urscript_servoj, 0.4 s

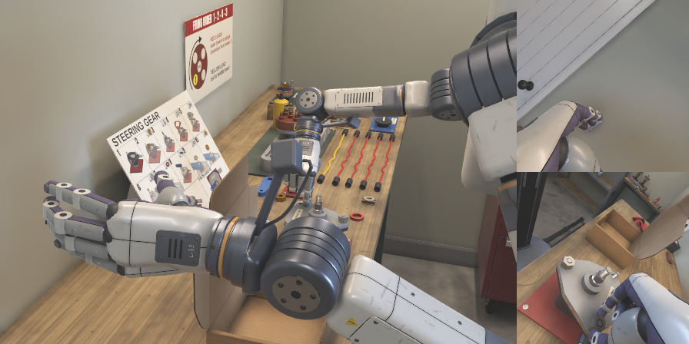R joints 42 38 -46 60 91 -86 -101, 531 -288 108, 0 -1 -100, -29 96 -1, 8, tips 15 29 124, 16 60 125, 6 43 73, -10 40 65, -21 39 59. L joints -33 18 49 135 54 -24 75, 400 467 458, 91 -40 3, -40 -91 -9, 96, tips 15 12 123, 21 -106 124, 4 -106 125, -13 -107 122, -28 -104 102. Torso joints 927. Base. Camera -19 886 725, 46 -79 -39, -86 -51 2
servoj([0.7339, 0.6628, -0.8027, 1.0430, 1.5829, -1.5012, -1.7637]) # right
rq_move(234) # right
set_thumb([0.015, 0.029, 0.124]) # right
set_index([0.016, 0.060, 0.125]) # right
set_middle([0.006, 0.043, 0.073]) # right
set_ring([-0.010, 0.040, 0.065]) # right
set_little([-0.021, 0.039, 0.059]) # right
servoj([-0.5711, 0.3218, 0.8614, 2.3643, 0.9476, -0.4143, 1.3137]) # left
rq_move(0) # left
set_thumb([0.015, 0.012, 0.123]) # left
set_index([0.021, -0.106, 0.124]) # left
set_middle([0.004, -0.106, 0.125]) # left
set_ring([-0.013, -0.107, 0.122]) # left
set_little([-0.028, -0.104, 0.102]) # left
set_torso([0.927])
set_base([0.000, 0.000, 0.0000])

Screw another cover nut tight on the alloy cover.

servoj([0.4226, 0.8443, -0.6471, 1.4793, 1.3672, -0.9369, -0.7897]) # right
rq_move(255) # right
set_thumb([0.018, 0.053, 0.116]) # right
set_index([0.020, 0.037, 0.116]) # right
set_middle([0.006, 0.044, 0.068]) # right
set_ring([-0.010, 0.040, 0.061]) # right
set_little([-0.020, 0.040, 0.055]) # right
servoj([-0.5712, 0.3203, 0.8610, 2.3648, 0.9465, -0.4140, 1.3134]) # left
